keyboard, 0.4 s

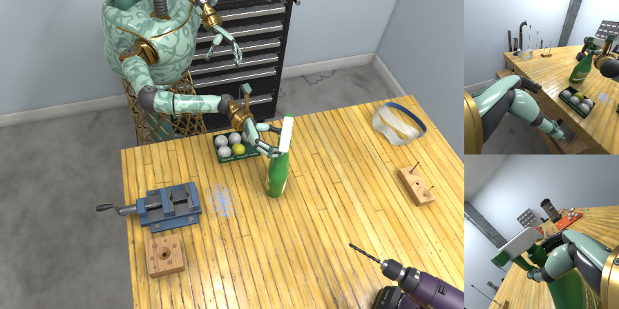R 137 726 545, 97 7 -22, -22 -1 -98, 40, tips 11 12 104, 18 66 105, 3 64 105. L -27 768 909, -17 61 -77, -99 -11 13, 81, tips 13 10 103, 18 -89 104, 3 -89 105. Camera 936, 1 82 57, 100 -1 0

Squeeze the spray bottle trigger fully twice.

R> a1 r1 s2 x15 thumb 2 0 0 middle 1 1 0 L> s1
